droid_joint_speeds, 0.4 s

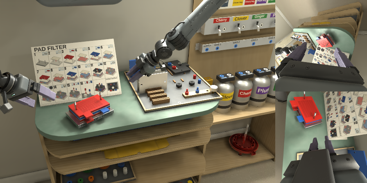R joints 19 71 -104 120 10 -5 -20, 144 -169 161, 20 68 -70, 87 21 45, 27. L joints -51 63 -90 117 57 11 30, -139 175 244, 41 -54 -73, 35 83 -43, 94. Torso joints 739. Base. Camera -954 -77 735, 85 -9 -51, -12 -99 -1

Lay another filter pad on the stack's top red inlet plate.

[0.50, 0.14, 0.29, -0.19, -1.11, 0.20, 0.94, 0.72, 0.00, 0.00, 0.00, 0.00, 0.00, 0.00, 0.00, 0.00, 0.000, 0.000, 0.000, 0.000]
